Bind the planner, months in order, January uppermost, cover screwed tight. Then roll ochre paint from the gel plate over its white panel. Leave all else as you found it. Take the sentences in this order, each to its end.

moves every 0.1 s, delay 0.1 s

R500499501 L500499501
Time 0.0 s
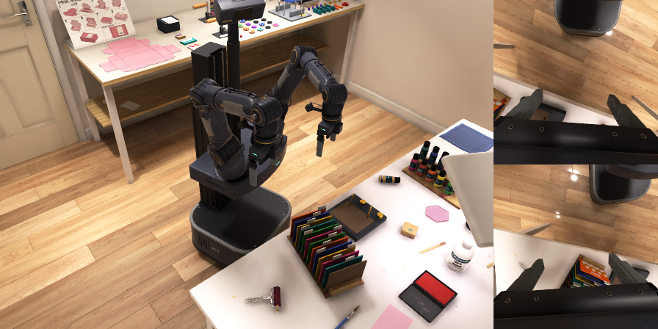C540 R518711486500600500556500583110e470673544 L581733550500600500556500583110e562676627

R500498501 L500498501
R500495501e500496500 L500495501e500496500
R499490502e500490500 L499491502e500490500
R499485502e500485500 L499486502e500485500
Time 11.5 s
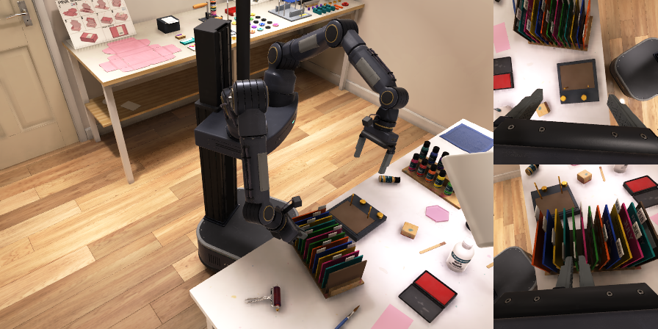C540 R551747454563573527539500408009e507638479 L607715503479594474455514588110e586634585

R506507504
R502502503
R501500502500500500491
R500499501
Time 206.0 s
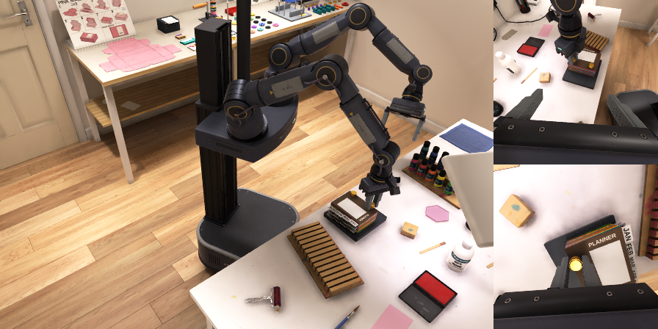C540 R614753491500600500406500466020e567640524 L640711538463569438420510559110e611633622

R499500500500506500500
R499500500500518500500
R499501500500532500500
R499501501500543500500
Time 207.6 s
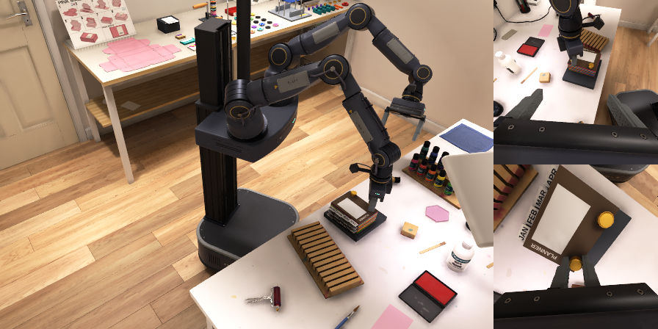C540 R614754491501600500536500593020e574646539 L640711538463569438420510559110e611633622

R499500501501551500500
R499501501501551500500
R499501501500550500500
R499501501500551500500
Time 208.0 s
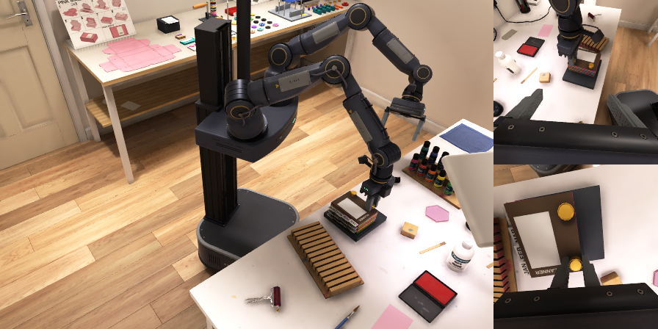C540 R614754491500600500588500547020e576649543 L640711538463569438420510559110e611633622

R499501501500551500500
R499501501501550500500
R499500501501551500500
R499501501500550500500
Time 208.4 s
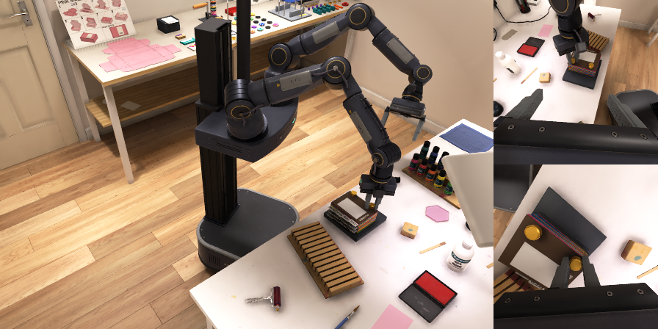C540 R614754491500600500597500478020e578653546 L640711538463569438420510559110e611633622

R499501501500551500500
R499501501500551500500
R499500501500551500500
R499501501500551500500
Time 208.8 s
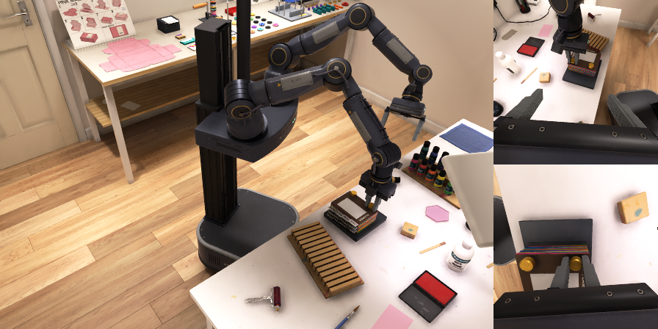C540 R614754491500600500559500419020e579656549 L640711538463569438420510559110e611633622

R499501501501551500500
R499501501501550500511
R500501501500545500500
R500500501500536500500
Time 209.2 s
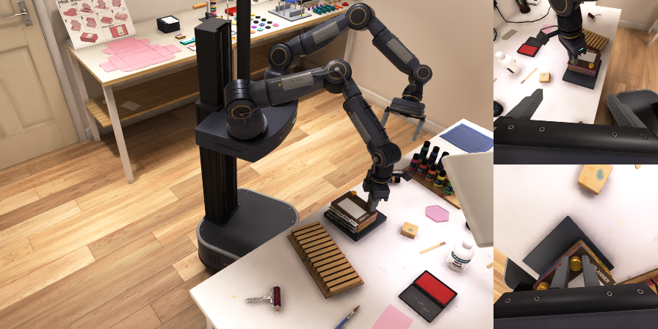C540 R614754491500600500492500400020e580658552 L640711538463569438420510559110e611633622

R499500501500521500500
hold
R499500500500501500500
hold
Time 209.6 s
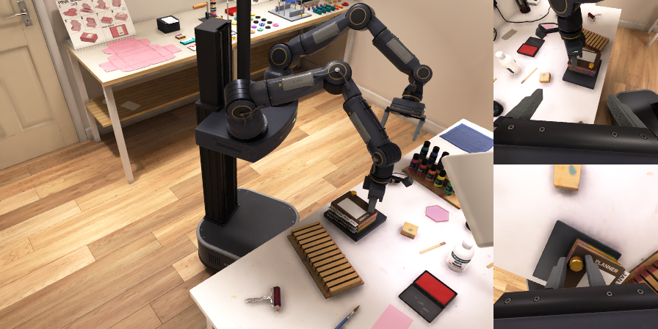C540 R614754491500600500467500406031e580660553 L640711538463569438420510559110e611633622

hold
hold
R499499500500487500500e500501499
R499499500500472500500
R499499500500455500500
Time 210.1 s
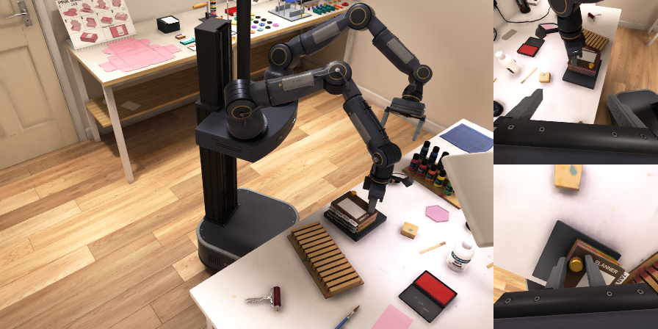C540 R614754491500600500472500404031e580660552 L640711538463569438420510559110e611633622

R499499500500445499500e498492491
R499499500500440499500
R498500500500438500500
R499499500500439500500e496490488
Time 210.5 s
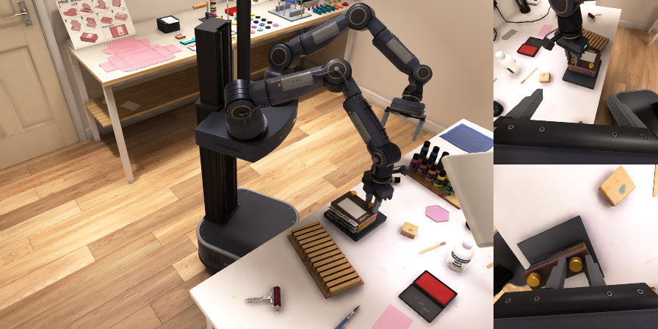C540 R614754491500600500543500410031e579656550 L640711538463569438420510559110e611633622

R499499500500437500500
R499499500500439500500
R499499500500438500500e496492487
R499499500500438500500
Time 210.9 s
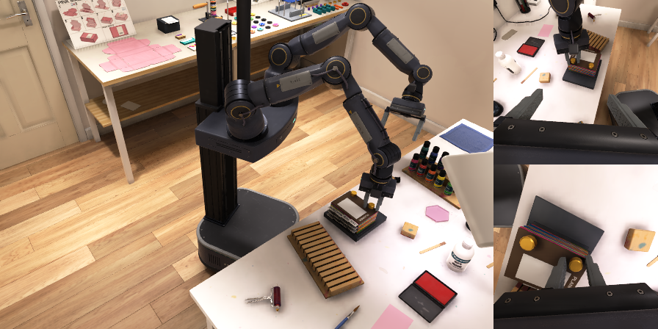C540 R614754491500600500597500475031e577651544 L640711538463569438420510559110e611633622

R499499501500439500500
R499499500500439500500
R499499500500438500500e494492485
R499498500500437499500
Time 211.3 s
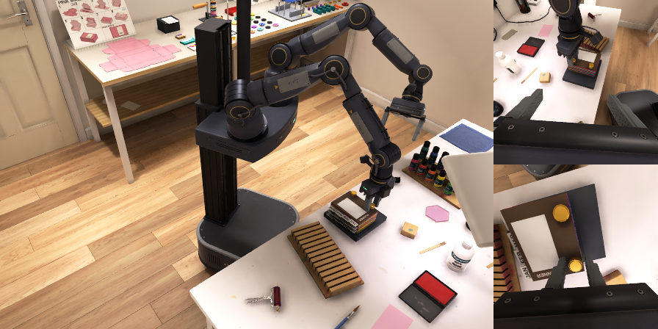C540 R614754491500600500582500557031e574647539 L640711538463569438420510559110e611633622

R499499501500439500500
R499499501500439500500
R499499500500439500500e493496484
R499499500500439500500
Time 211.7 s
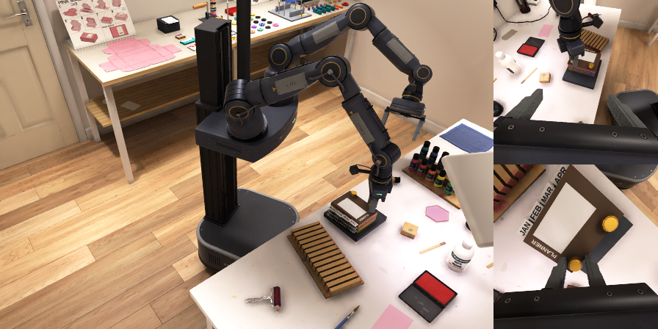C540 R614754491500600500507500600031e571643531 L640711538463569438420510559110e611633622

R499499501500438500500
R499499500500439499500
R499499500500438499500e492498482
R499499500500438500500
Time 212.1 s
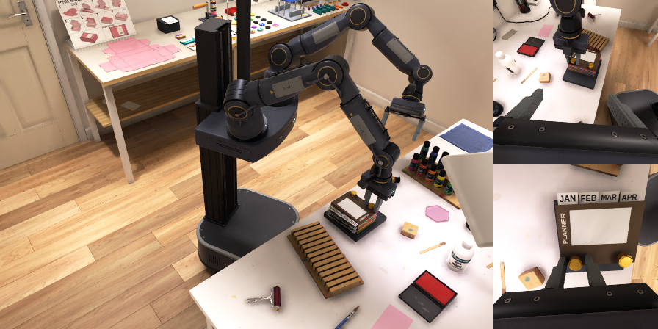C540 R614754491500600500428500570031e567641524 L640711538463569438420510559110e611633622

R500499501500441500469
R499499500500450500500
R499499500500462500500
R499499501500479499500
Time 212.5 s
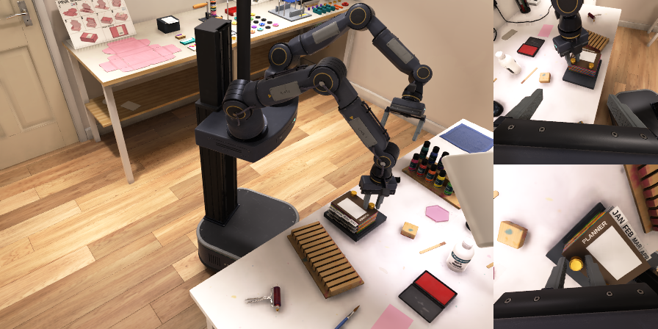C540 R614754491500600500400500495031e564640517 L640711538463569438420510559110e611633622

R499499501500492499500
hold
R499500501500500500500
hold
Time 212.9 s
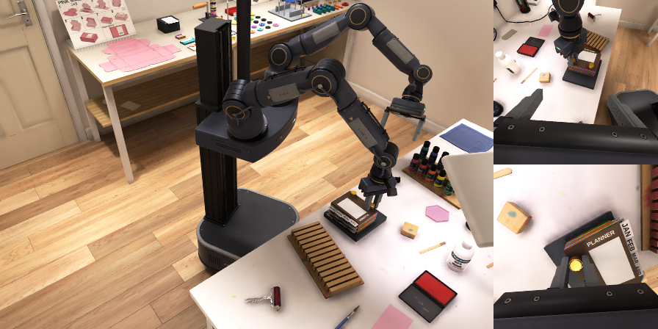C540 R614754491500600500403500476020e563640515 L640711538463569438420510559110e611633622

hold
R499499501500513500500
R499499501500528500500
R499500501500543500500e509502515
R499500501500553500500
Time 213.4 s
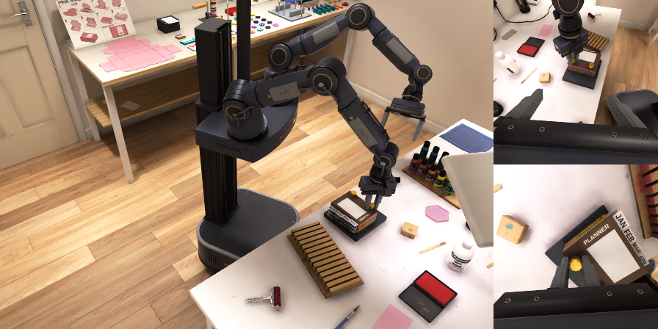C540 R614754491500600500400500501020e564640517 L640711538463569438420510559110e611633622

R499500501500559500500
R499500501500560500500
R499500501500560500500e511507520
R499500501500560500500
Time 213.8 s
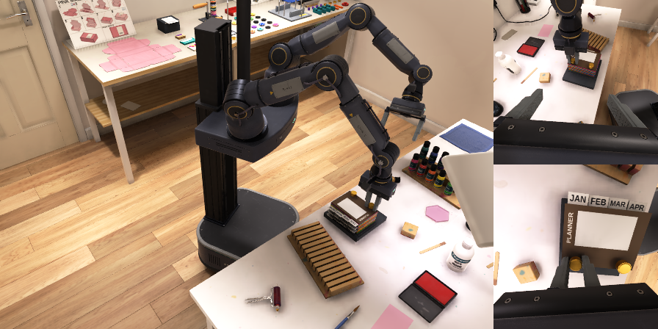C540 R614754491500600500433500574020e567641524 L640711538463569438420510559110e611633622

R499500501500561500500
R499500501500560500500
R499500501500558500500e510510517
R499500501500560500500
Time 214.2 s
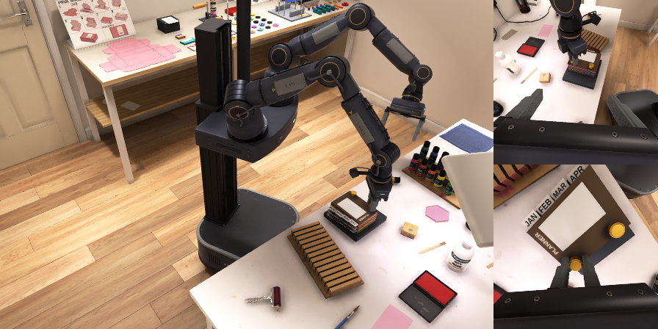C540 R614754491500600500511500599020e571643531 L640711538463569438420510559110e611633622

R499500501500560500500
R499500501501560500500e509512516
R499500500501560500500
R499500500500559500500
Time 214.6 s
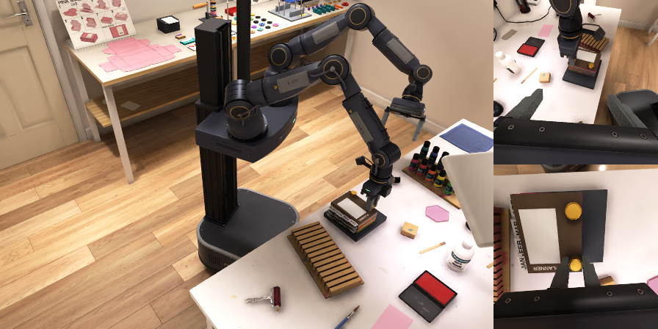C540 R614754491500600500582500557020e574646538 L640710538463569438420510559110e611633622

R499500500500560500500
R499500500500560500500e506513513
R499500500500560500500
R499500500500560500500
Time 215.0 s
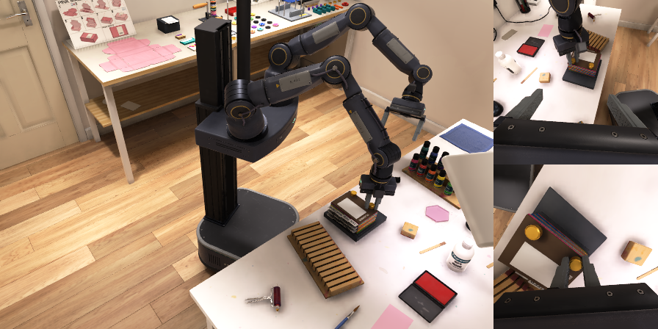C540 R614754491500600500597500476020e577651544 L640711538463569438420510559110e611633622

R499500500500559500500e505514512
R499500500500560500500
R499500500500561500500
R499500500500558500511e504513508
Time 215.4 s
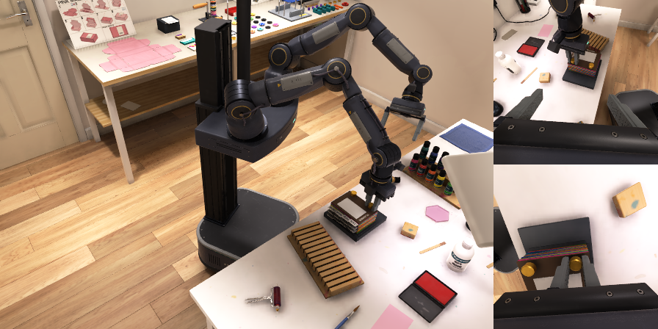C540 R614754491500600500546500411020e579656549 L640711538463569438420510559110e611633622

R499499500500549500500
R499500500500538500500
R499500500500521500500
hold
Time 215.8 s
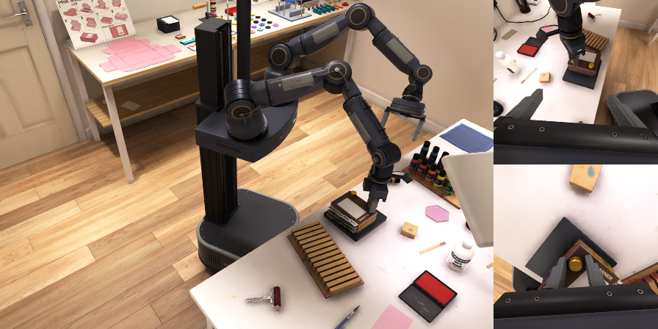C540 R614754491500600500485500401031e580659552 L640711538463569438420510559110e611633622

hold
R499499501
hold
hold
R499499500
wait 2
R499499500500487500500
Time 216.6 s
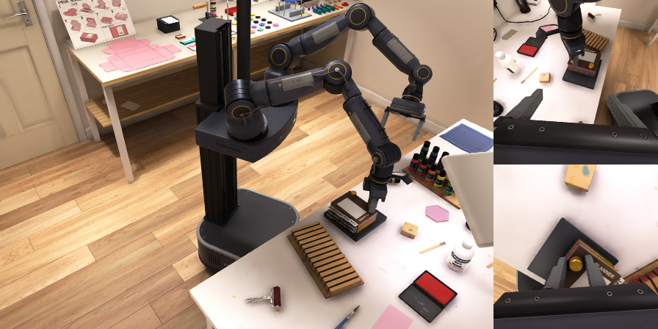C540 R614754491500600500482500402031e580659552 L640711538463569438420510559110e611633622

R499499500500473500500e500500497
R499499500500458500500
R499500500500447500500
R499499500500442499500
